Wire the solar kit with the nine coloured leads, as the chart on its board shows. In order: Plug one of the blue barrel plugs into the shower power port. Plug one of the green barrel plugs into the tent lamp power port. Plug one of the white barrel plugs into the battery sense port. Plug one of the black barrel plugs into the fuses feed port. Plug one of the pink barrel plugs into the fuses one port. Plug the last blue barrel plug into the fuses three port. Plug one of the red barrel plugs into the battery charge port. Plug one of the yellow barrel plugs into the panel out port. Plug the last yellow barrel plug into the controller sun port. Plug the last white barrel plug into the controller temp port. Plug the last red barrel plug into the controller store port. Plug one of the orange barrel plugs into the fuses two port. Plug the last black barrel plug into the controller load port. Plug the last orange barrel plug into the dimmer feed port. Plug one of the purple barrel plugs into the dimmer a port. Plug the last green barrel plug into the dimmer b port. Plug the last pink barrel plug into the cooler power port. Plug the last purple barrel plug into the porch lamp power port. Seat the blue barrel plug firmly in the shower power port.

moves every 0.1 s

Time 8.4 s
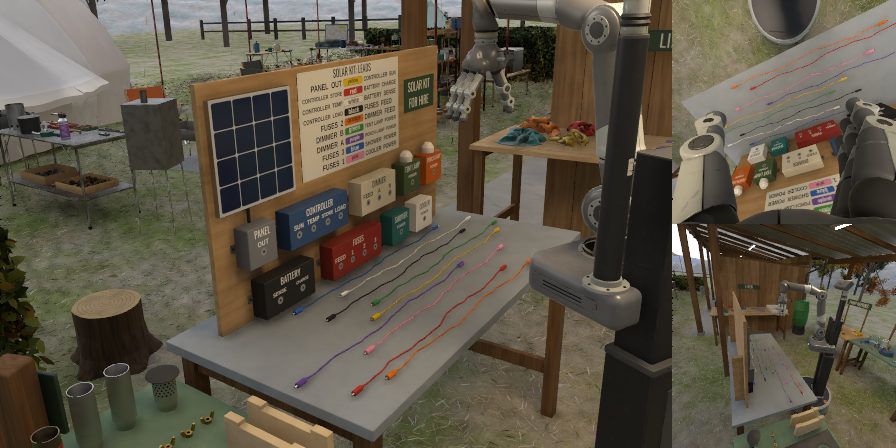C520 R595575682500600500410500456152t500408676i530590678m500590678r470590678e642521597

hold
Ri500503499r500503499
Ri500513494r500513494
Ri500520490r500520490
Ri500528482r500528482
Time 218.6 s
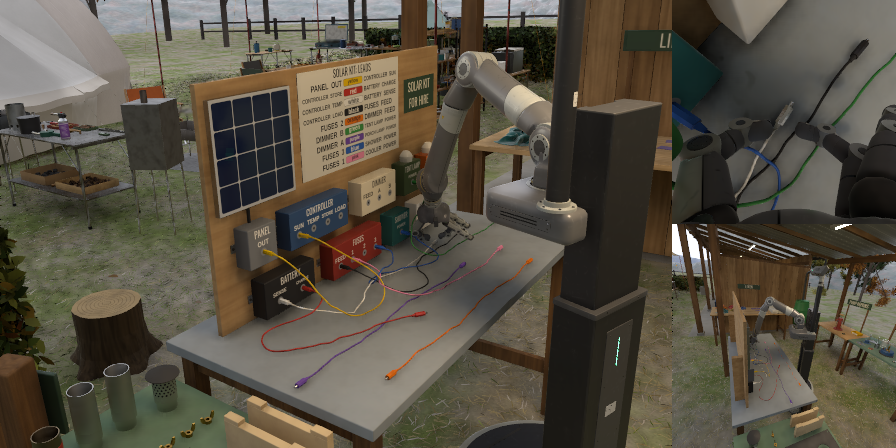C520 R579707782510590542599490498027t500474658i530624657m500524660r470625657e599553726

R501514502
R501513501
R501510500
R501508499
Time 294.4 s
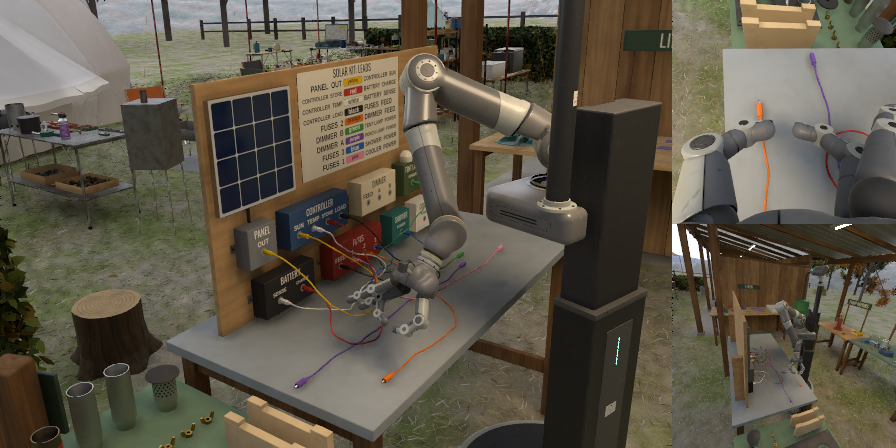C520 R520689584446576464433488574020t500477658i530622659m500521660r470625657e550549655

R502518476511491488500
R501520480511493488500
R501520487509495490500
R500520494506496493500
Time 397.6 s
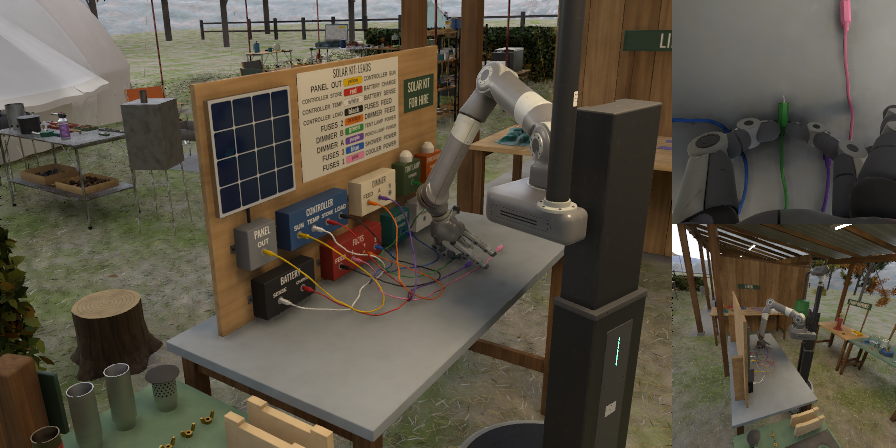C520 R593712749535590525574490433006t500483658i530624657m500512660r470625657e618564736

Rt500512492i500493506m500479486r500493506
Rt500512493i500492506r500492506
Rt500513493i500492506m500478487r500492506
Ri500492506r500492506
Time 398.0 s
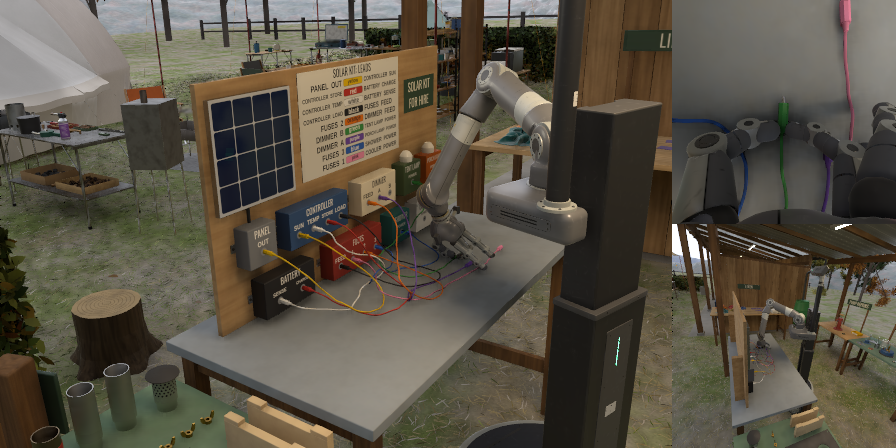C520 R593713749535590525574490433006t500483657i530616664m500512660r470617663e618564736

Ri500492505m500478486r500492506
R501503499t500513492i500492505r500492505
Ri500492505r500492505
Ri500492505r500492505
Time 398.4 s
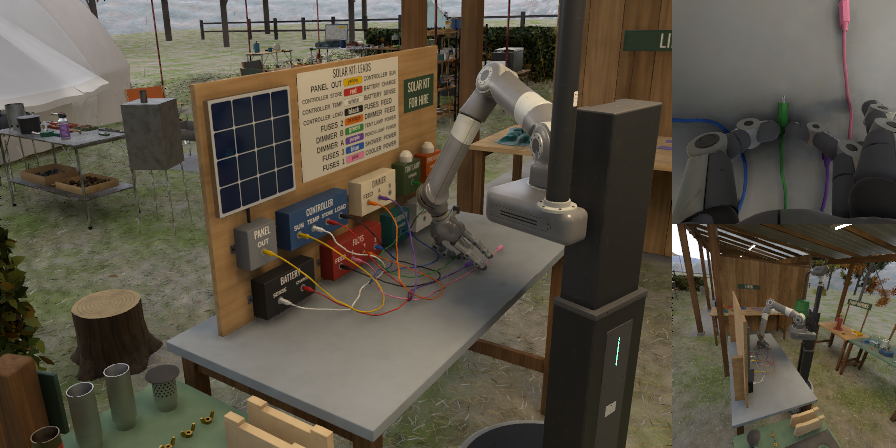C520 R593712748535590524574489433005t500483658i530606671m500512661r470614665e618564736

R501502499i500492505r500492505
hold
hold
Ri500499500r500492505
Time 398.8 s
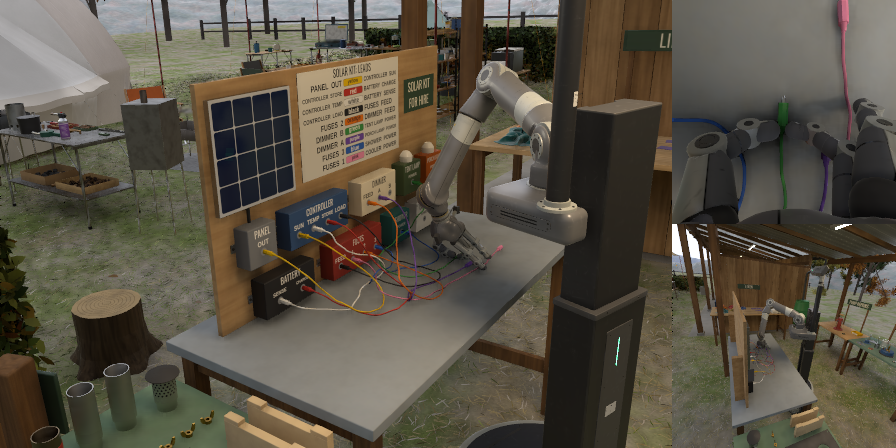C520 R593712748536590524574488433005t500483658i530598676m500512661r470613666e618564736

hold
hold
R500496500i500498500r500492505e504498500
R499490500502499501500
R498483500505497501500i500497501r500492505
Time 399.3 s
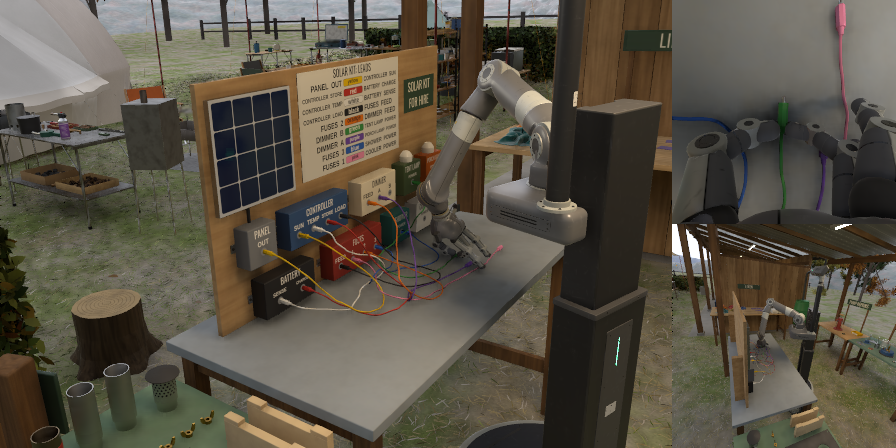C520 R593709748535590526574490434005t500483658i530596676m500512661r470606671e619563736

R497479500509495501500t500510494i500497501m500483490r500492505
R497479499512492501500t500507496i500496502m500488493r500491504
R497481499513490501500i500498501r500492504e490486492
R496482499514489501500t500506496m500490494
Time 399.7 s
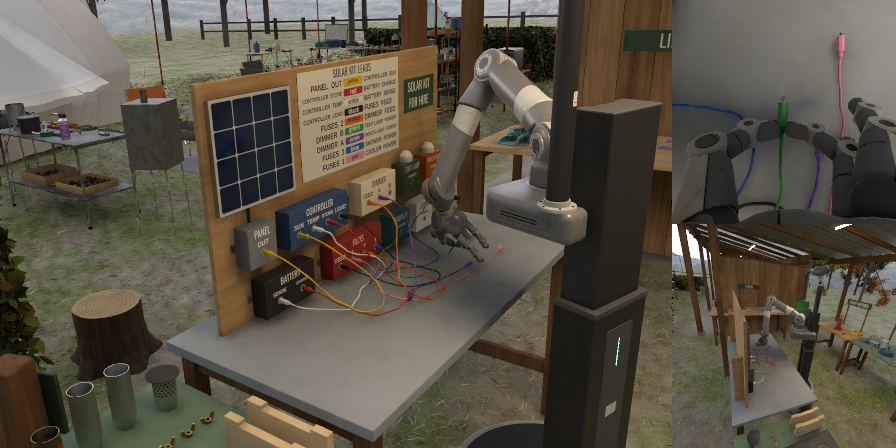C520 R591700748528584546583503444005t500483658i530593677m500512661r470596676e615554732

R496483500514489500500t500507496i500501500m500489493r500497501
R494484500513489499500
R494484499513488498500t500506496m500490494
R493484500513487497500
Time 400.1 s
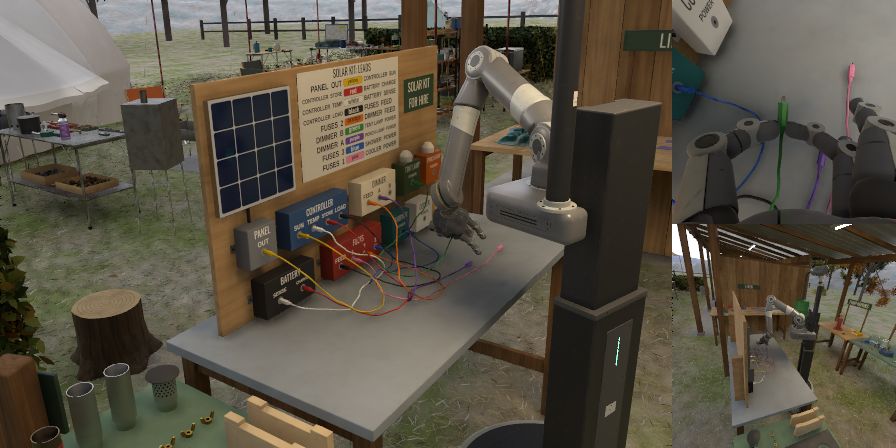C520 R589694749520575564590511459005t500483658i530594677m500512661r470594676e607551728

R493484501512487497500t500508496i500501499m500488493r500501500
R492484501511487496500t500509495m500485491
R491484501511487495500t500508496i500500499m500488493e483503495
R490484501510486494500t500509495m500486492
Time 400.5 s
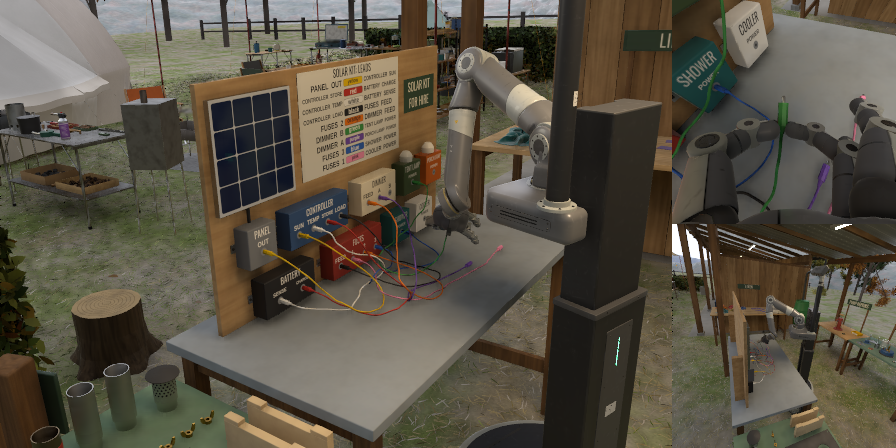C520 R584685749507560580598510483005t500483658i530594676m500512661r470595676e600552725

R489484502508485494500t500510494m500484490
R489484502506485493500t500512493i500501500m500482488
R488484502504485493500t500513492m500480487
R488484503502485492500m500479486
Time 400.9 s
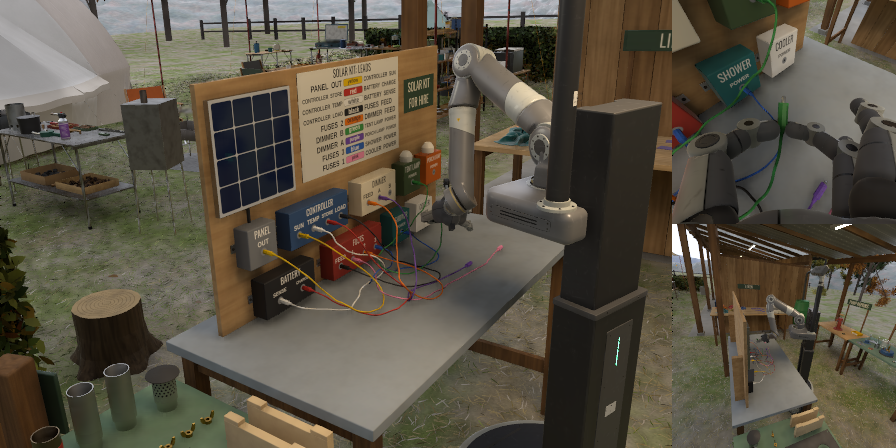C520 R579678750494553584600500507005t500483658i530595676m500512661r470595676e597548722

R487483504500485492500
R487484504498485492500
R487484504496485493500
R486484505494485494500
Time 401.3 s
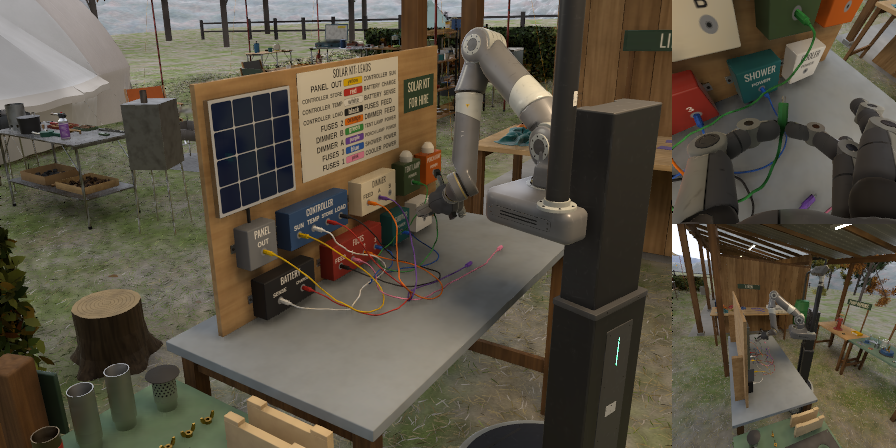C520 R572671752481558579595489530005t500483658i530595676m500512661r470595676e602537717

R486485505492486494500e526466481
R486486506490486494500
R486487507489486495500
R486488507489486495500
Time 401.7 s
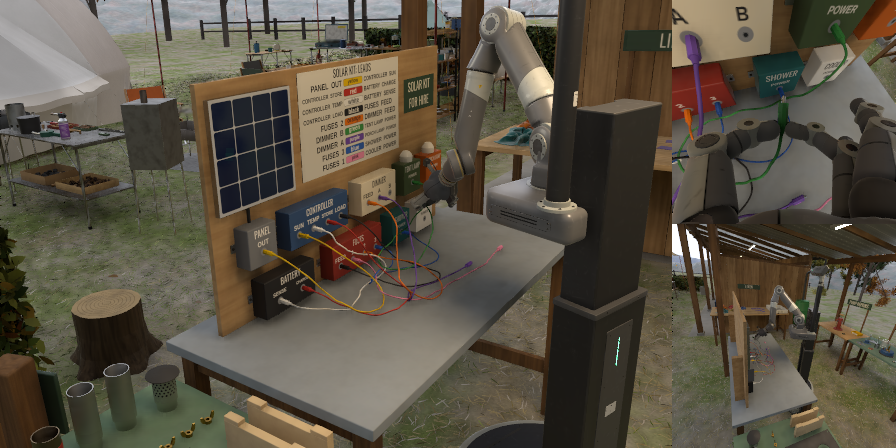C520 R566665754471570565585487551005t500483658i530595676m500511661r470595676e613523708

R485488508488487496500
R484489509487488497500
R484490511486488498500
R483492512486489498500
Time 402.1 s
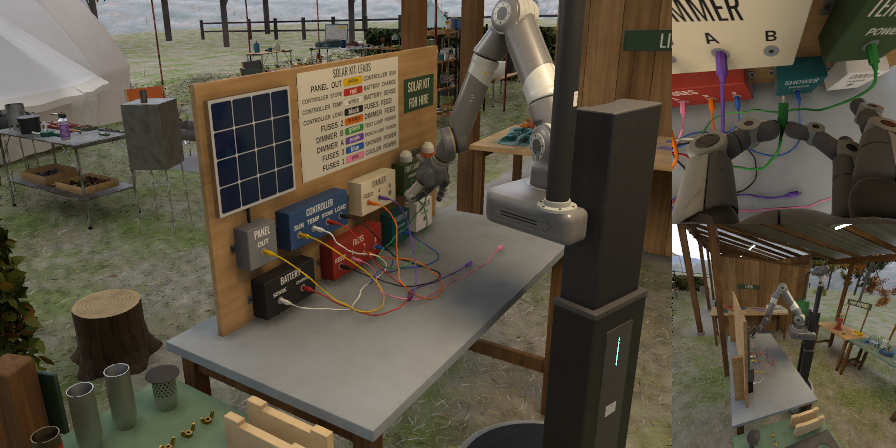C520 R558661758465582545573494568005t500483658i530595676m500511661r470595676e619516701

R482494513487490499500
R481497513492494500500
R483499512497498500500
R486500509t500511493i500499501m500484490r500499500
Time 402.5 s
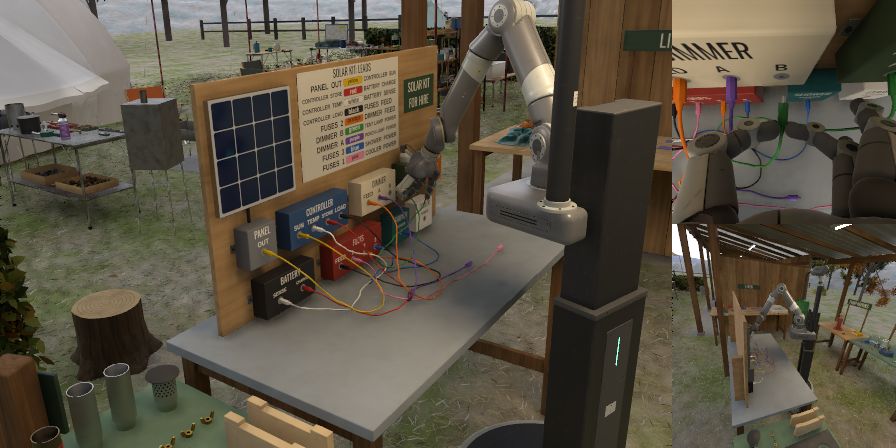C520 R551660762463587534567500574005t500483658i530595676m500511661r470595676e617517702

R490500506t500507495i500497501m500489494r500497501
R495500504t500507496i500498501m500490495r500498501
Ri500499500r500500501
Ri500501500r500501500
hold
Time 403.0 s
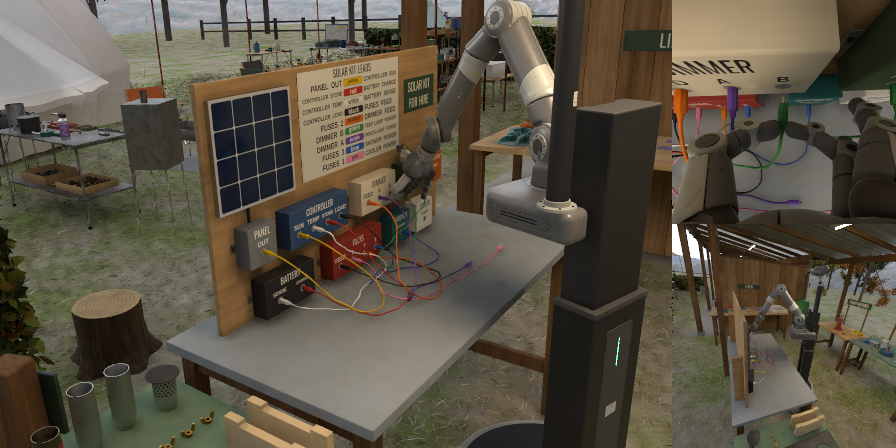C520 R548660764463586534568500574005t500483658i530593677m500512661r470593677e615518703

hold
hold
hold
R497500502499500499500
R494500505499500498500
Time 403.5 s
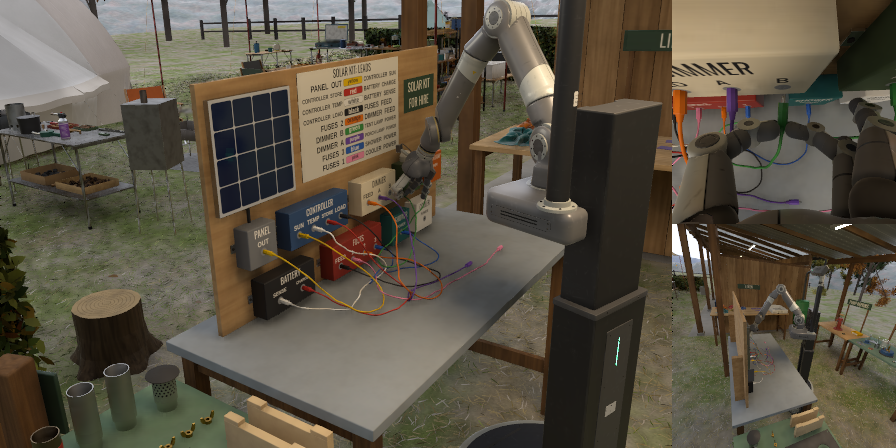C520 R548660765463587533568500574005t500483658i530594677m500512661r470594677e614518702

R493499505
R495499503
R498499503
R498499502
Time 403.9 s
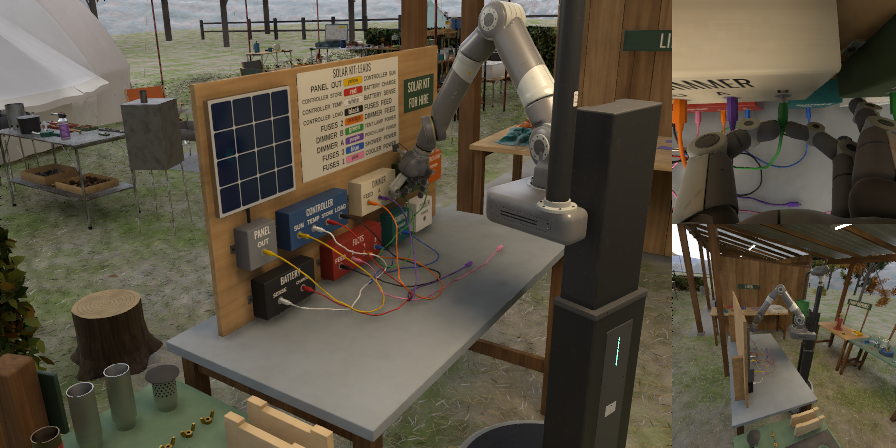C520 R546660766464587533568500574005t500483658i530594677m500512661r470594677e610519702

hold
hold
hold
hold
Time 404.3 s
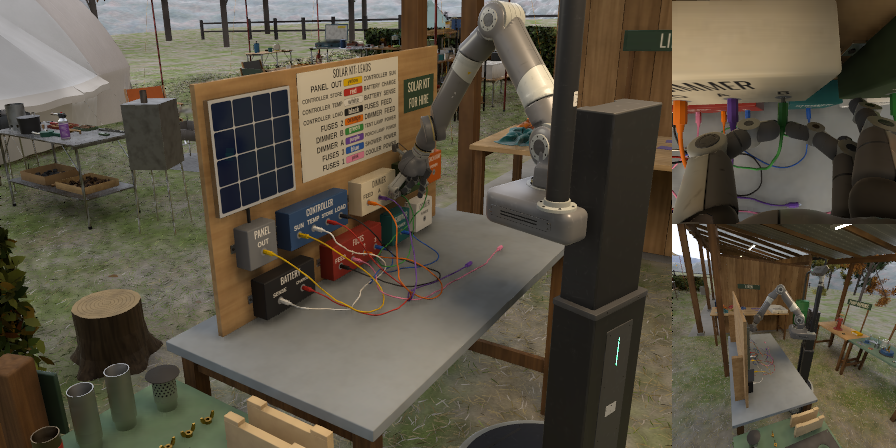C520 R546660766464587533568500574005t500483658i530594677m500512661r470594677e610519702

R500499502
R500499503
R501498504t500507495i500501499m500489494r500501499
R501498505t500509494m500487492
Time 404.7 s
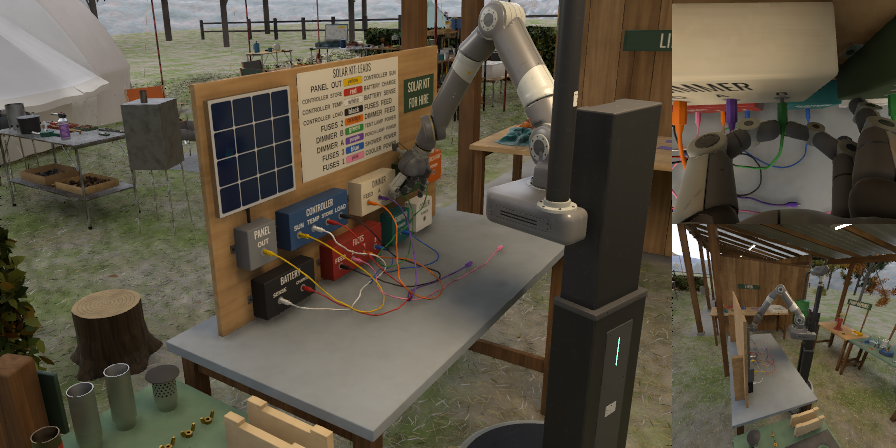C520 R546659767464587533567500574005t500483658i530594677m500512661r470594677e610519702

R500498505t500510494m500485491
Rt500511493m500483489
Rt500512493m500480488
R501500502t500513492m500478486
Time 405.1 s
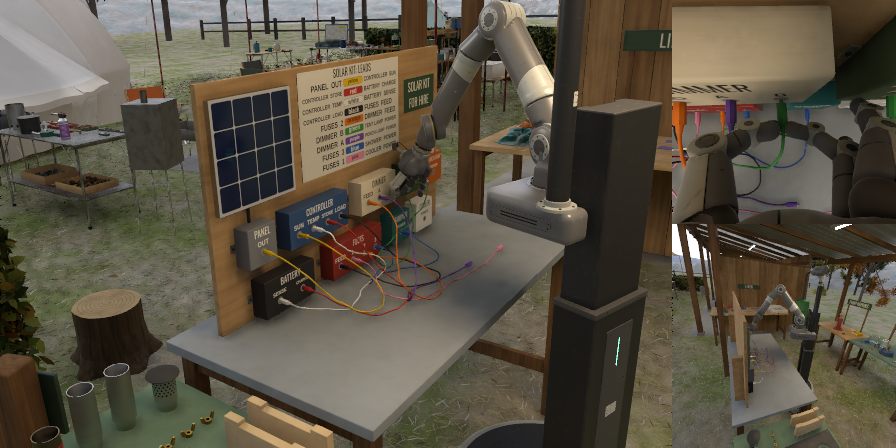C520 R546659767464587533567500574005t500483657i530594676m500512661r470594676e610519702

R502501502502500503500
R501501501505500505500
R502501501506500506500
R502500501506500507500
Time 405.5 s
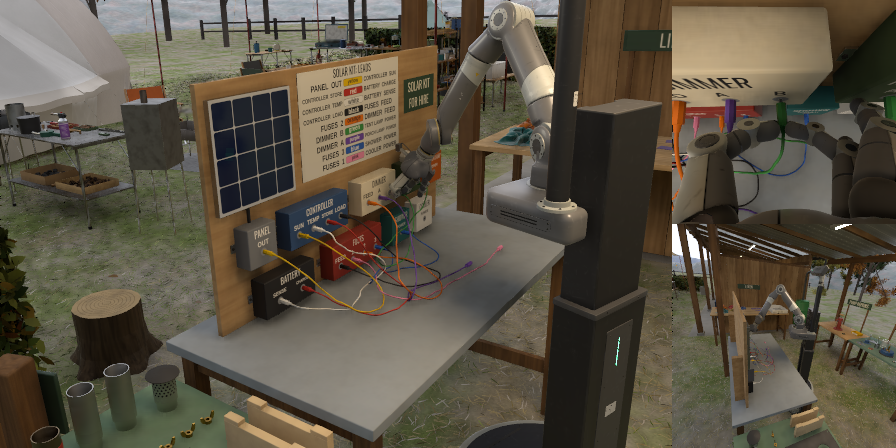C520 R546659767458582538567500574005t500483658i530594676m500512662r470594676e618520706

R501501501506500507500
R501500501506499507500
R501500500506499507500
R501500500506499508500
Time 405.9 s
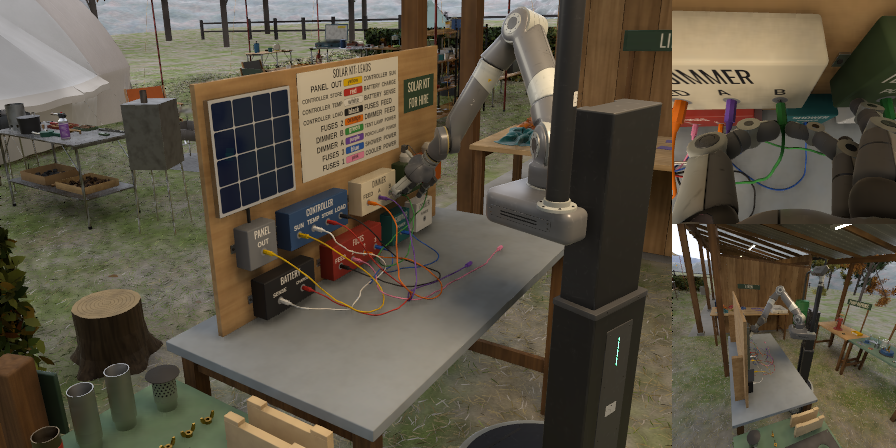C520 R546659768449573545566500575005t500483658i530594676m500512662r470594676e630525714

R501501500508499510500e536525523
R501501500510499512500
R500501500511499513500
R500501499512499514500t500515492m500476484
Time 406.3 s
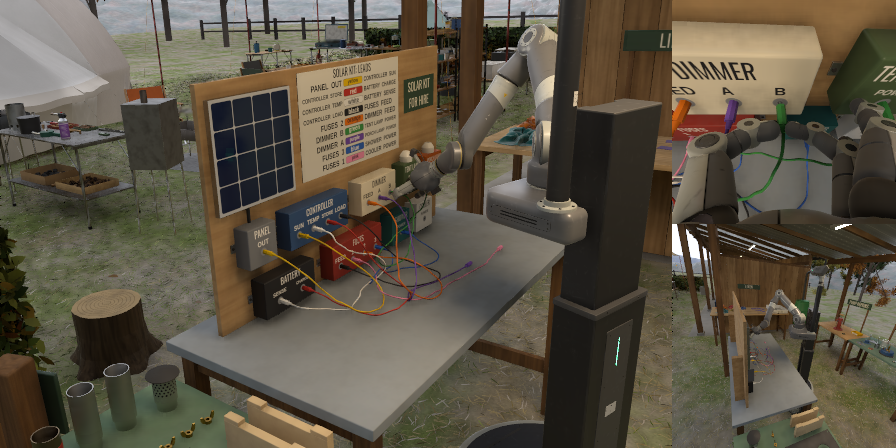C520 R546659768437556554565500576005t500483658i530594676m500511662r470594676e645538724

R500501499512499514500
R500501499511498513500
R500500500507499509500
hold
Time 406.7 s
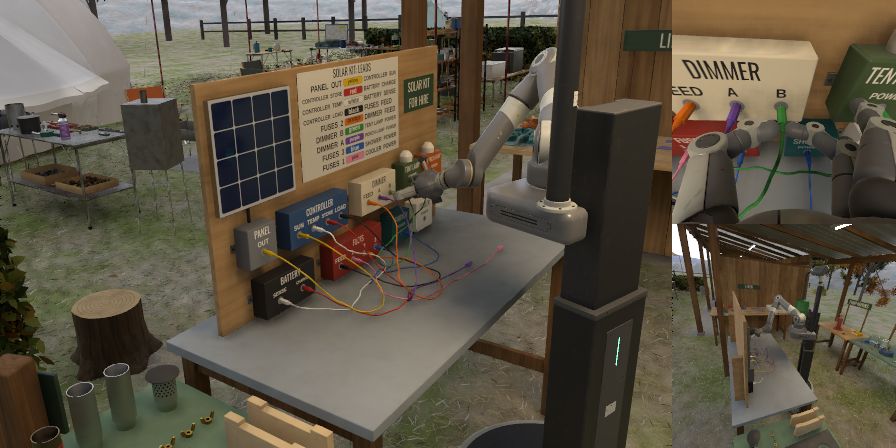C520 R546659767429538559564500577005t500483659i530594676m500511662r470594676e657556732

hold
Rt500514492m500478485
Rt500515491m500476484
hold
hold
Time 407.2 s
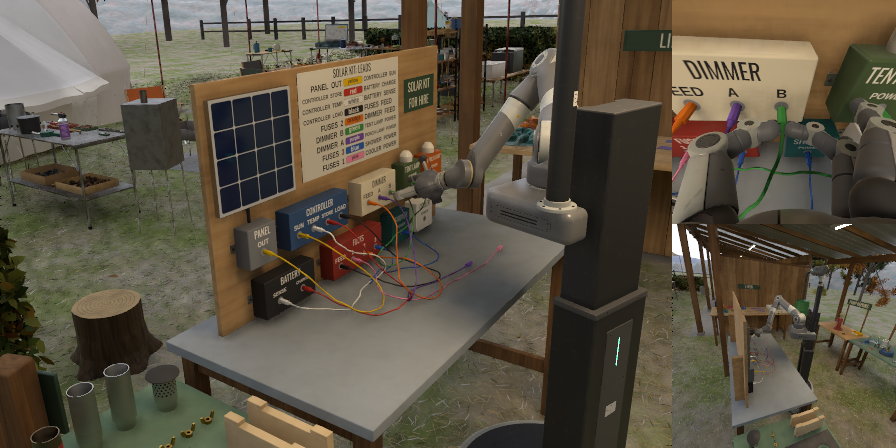C520 R546659767428538559564500577005t500483659i530594676m500511662r470594676e657556732

R498501501t500519488m500470478
R497501502t500520487m500469476
R495500504
R494500505
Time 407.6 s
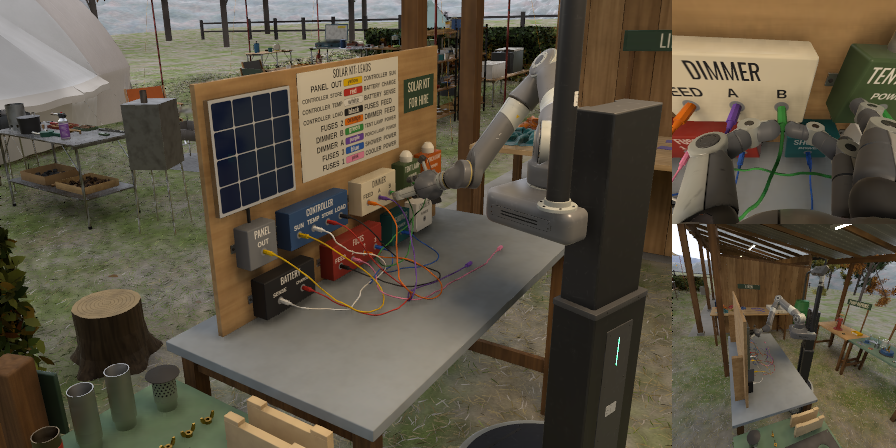C520 R545659768428538559564500577005t500483659i530594676m500511662r470594676e657556732

R493500505
R493500505
R494500505
R494501506
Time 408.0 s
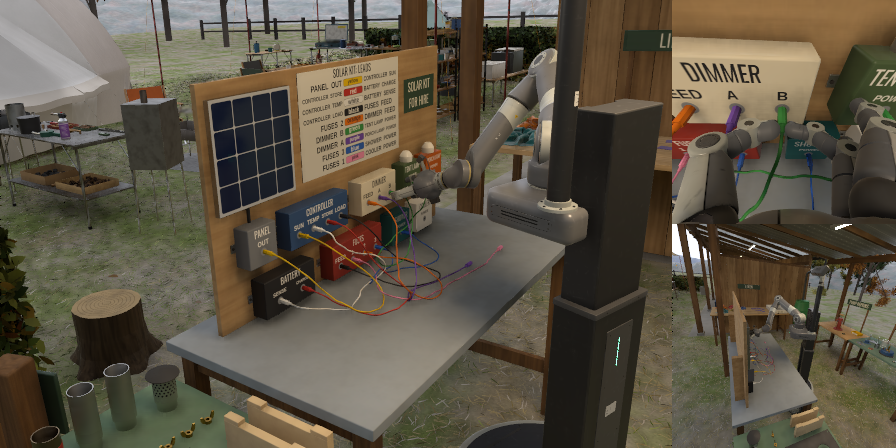C520 R544659768428538559564501577005t500483659i530594676m500511661r470594676e656557733

hold
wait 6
R497501504t500511494m500482490
R499500502t500501500m500499500
R500500501t500498500m500501500
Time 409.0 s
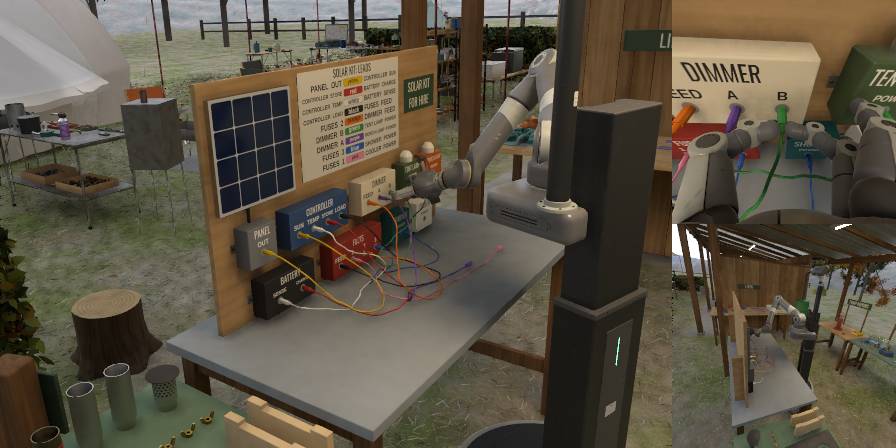C520 R545659768428538559564500577005t500483659i530594676m500511661r470594676e656557733

Rt500497500m500503500
Rt500496500m500505500
R500500499t500492500i500509496m500510500r500509496
R502498498t500493499i500519490m500508499r500519490
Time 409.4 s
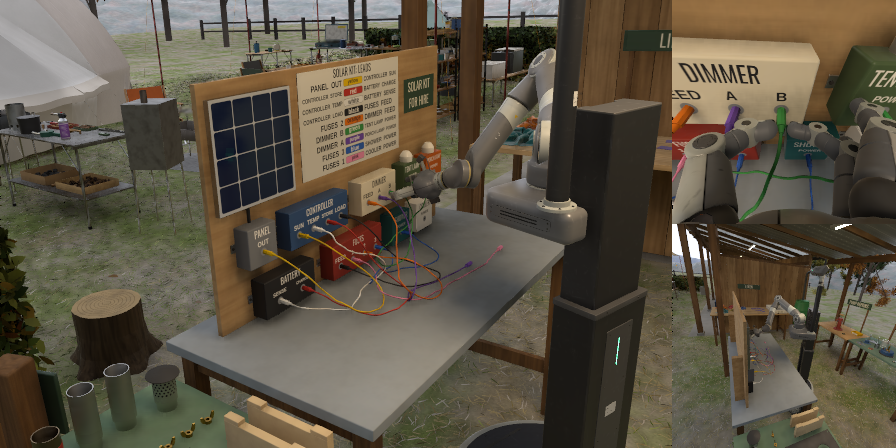C520 R545659768429538559564500577013t500479659i530596675m500516661r470596676e656557732

R504495497t500497499i500520489r500520489
R505492495t500501499i500518488m500502499r500518488
R507488494i500513490r500513490
R514485493499501501500i500509492r500509492
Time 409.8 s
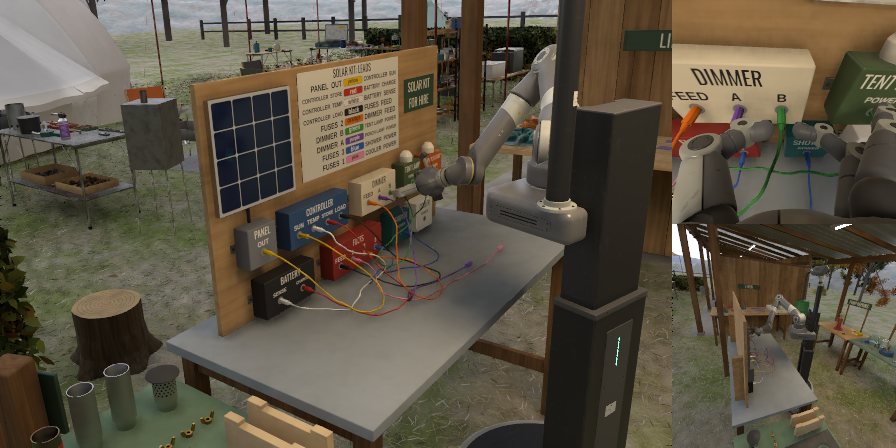C520 R547656766429538559564500577021t500476658i530618662m500521660r470618662e658553730

R521485493496502502500i500506495r500506495
R525491494491504503500
R526497496487507505500
R526501499486508506500
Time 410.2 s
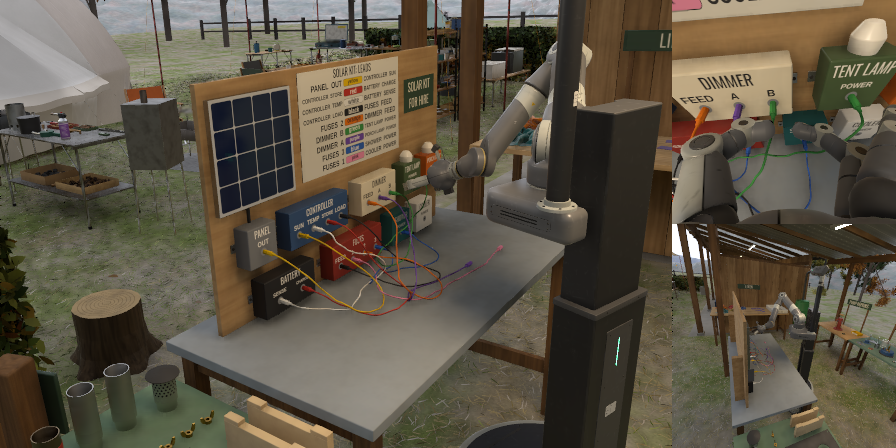C520 R556651764430541559568510573021t500477658i530625657m500521660r470625657e668546723

R525503500485508505500
R524505501484508504500
R523506501484508504500
R523506501485508503500
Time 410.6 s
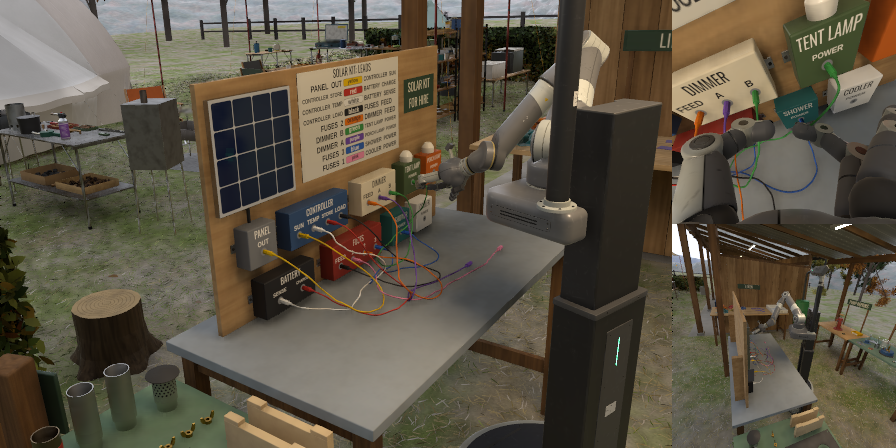C520 R568654764435551556575534556021t500477658i530624657m500521660r470624657e677543717

R524507502484508502500
R523508502484508501500
R523508503484508500500
R523508503484509499500
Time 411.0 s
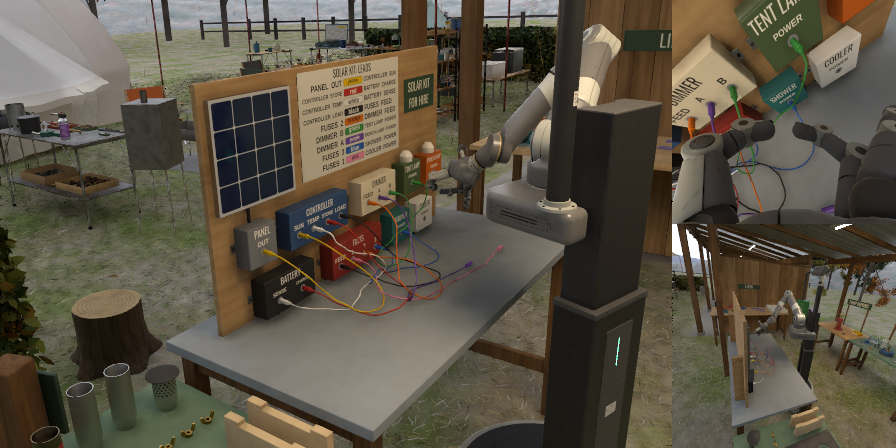C520 R578657765440562551580546539021t500477658i530624657m500521660r470624657e681539711

R524509503484509498500
R525510503484508497500
R525510503485508496500
R526511503485509494500
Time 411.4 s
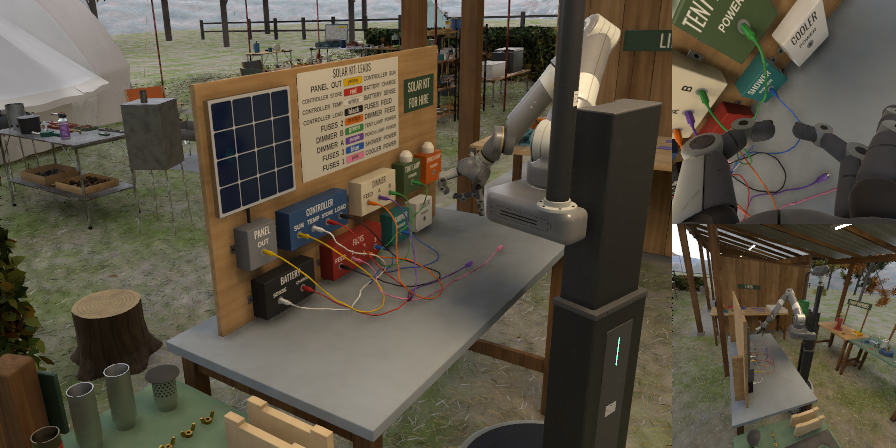C520 R589662766448575542585550516021t500477658i530624657m500521660r470624657e677531707

R526512502486509493500
R526514501487509491500
R526516501488510490500
R523515501491509489500
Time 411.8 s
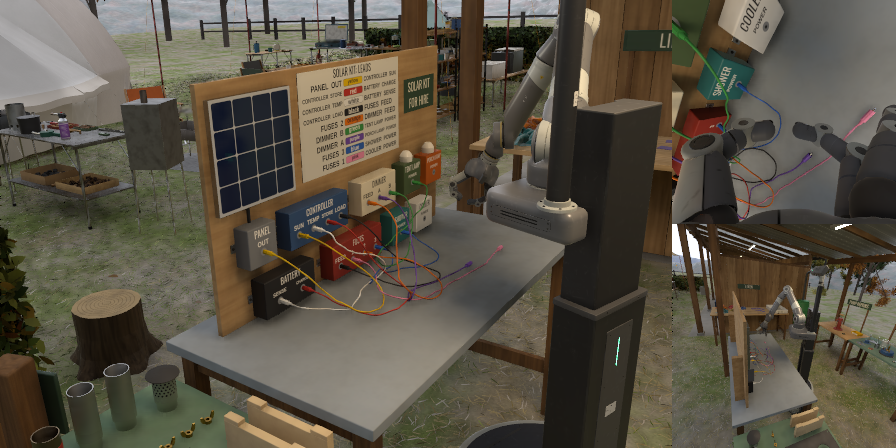C520 R603669767465589530591540491021t500477658i530624657m500521660r470624657e661523707

R521515500493508489500
R519516498494508489500
R518516498496508488500
R517516498497508488500
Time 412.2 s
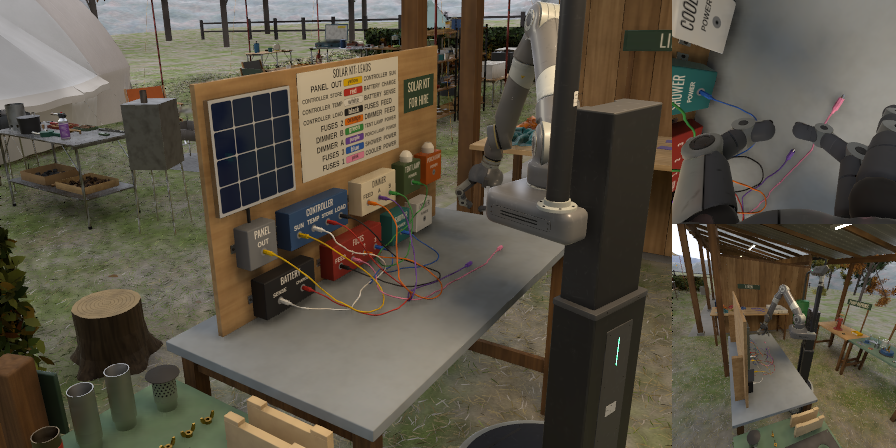C520 R612676766482595525594524476021t500477658i530624657m500521660r470624657e640521710

R515517497499508488500
R515518496500508488500
R515519496500509488500
R515521496501509487500
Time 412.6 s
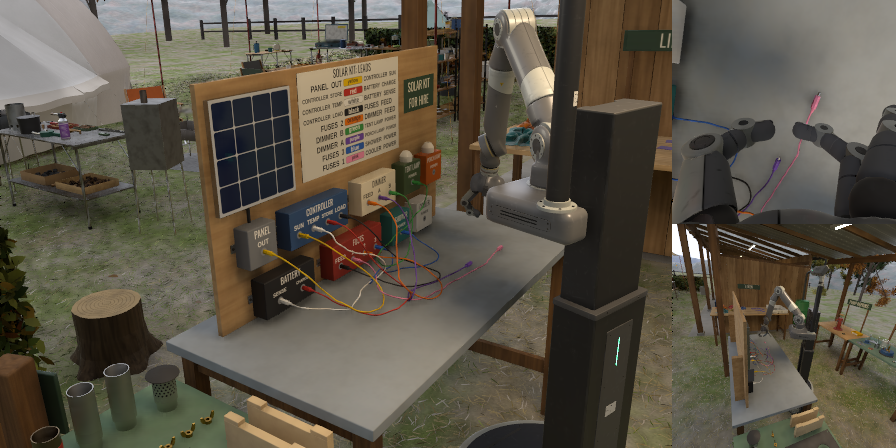C520 R618683765498597525593511465021t500477658i530624657m500521660r470624657e619525712

R515523495502509487500
R516525494504509487500
R517528492505510486500
R516526492505508488500
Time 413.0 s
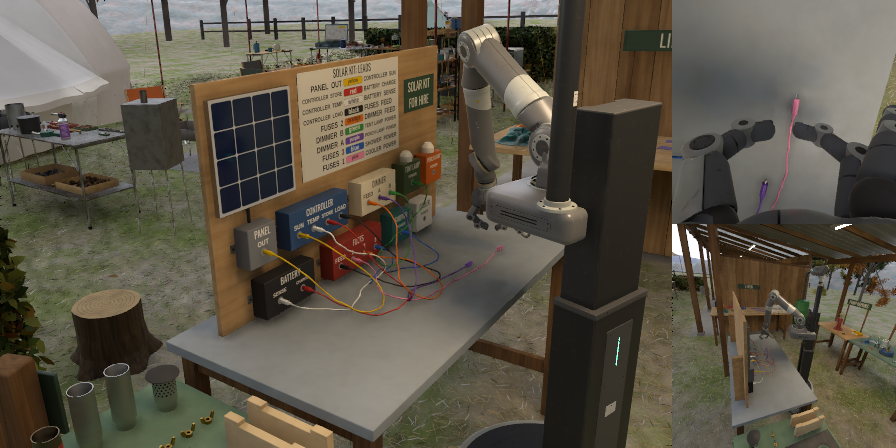C520 R627695763522594527586494450021t500477658i530624657m500521660r470624657e594538713

R513522494505505491500e460534499
R511518495503503495500
R508513496
R504507498500500499500
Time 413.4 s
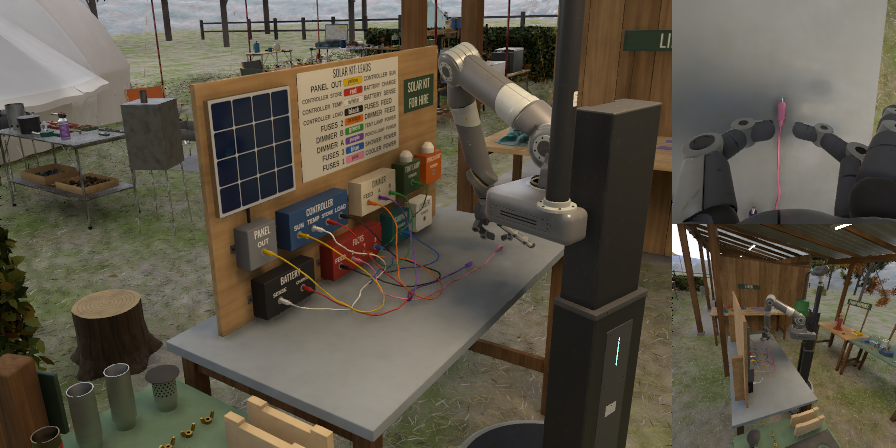C520 R631702761531590530583490445021t500477658i530624657m500521660r470624657e585548714

R502503499
R500501499
hold
hold
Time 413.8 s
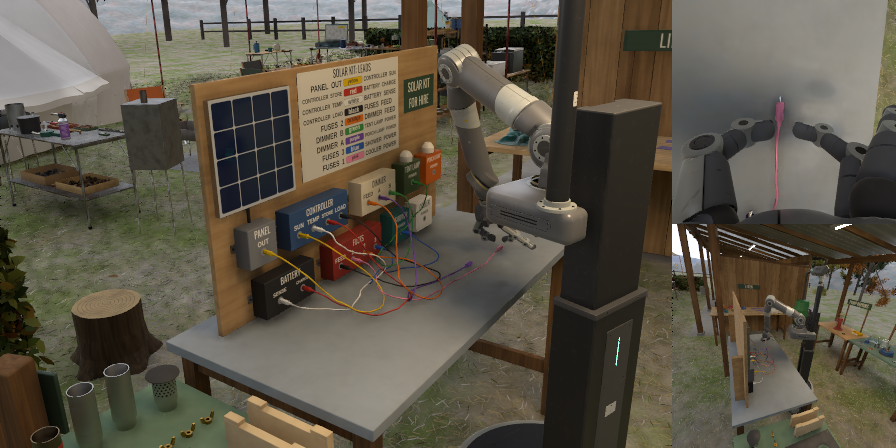C520 R632703761531590530583490445021t500477658i530624657m500521660r470624657e584549714

hold
hold
R501504501500501500500
R501508501500502500500
R501512502500503500500
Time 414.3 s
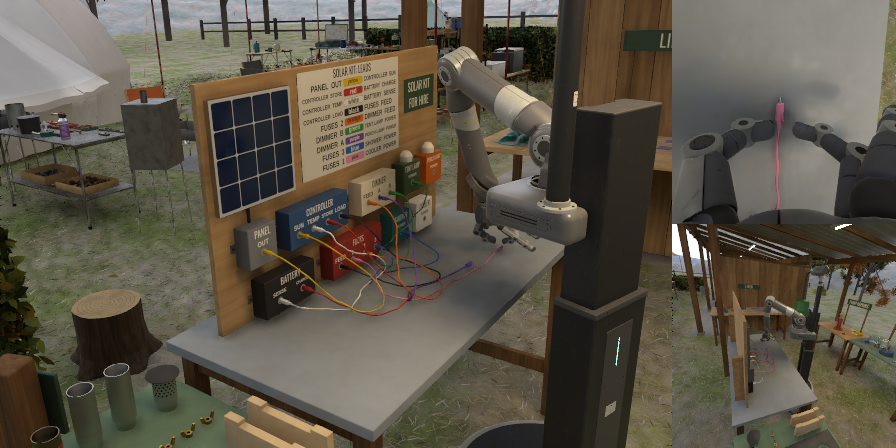C520 R632706761532590529582490443021t500477658i530624657m500521660r470624657e584551715

R501515502500504500500
R501514501
R500512500
R500509500
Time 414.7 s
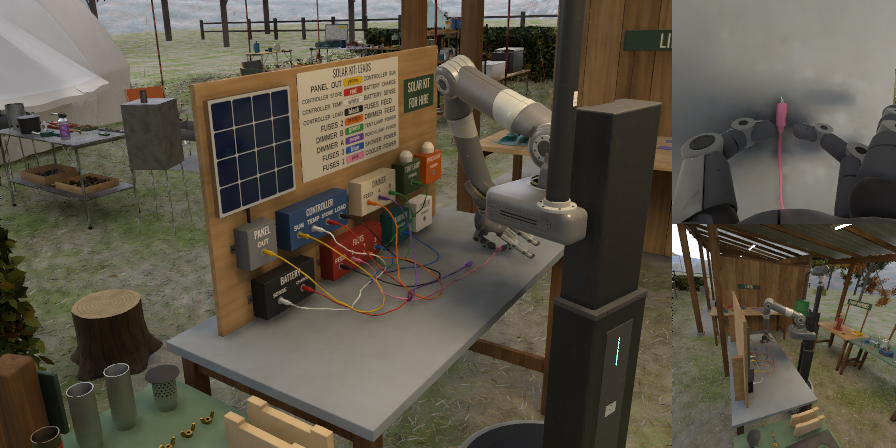C520 R632712761533590528580489441021t500477658i530624657m500521660r470624657e583557718

R501506500
hold
hold
R500501500t500500501
Rt500503501m500496500
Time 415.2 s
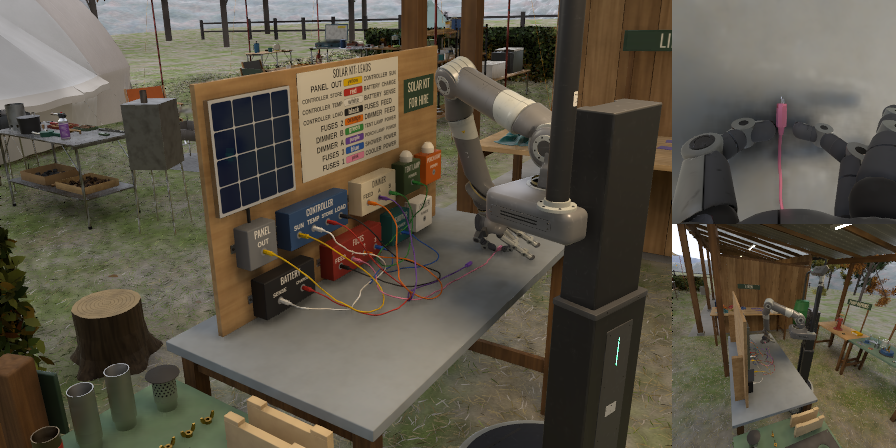C520 R632712761533590528580490441020t500477657i530624657m500521660r470624657e583558719

Rt500504501m500495500
Rm500495500
Rt500504500m500495500
Rm500495500
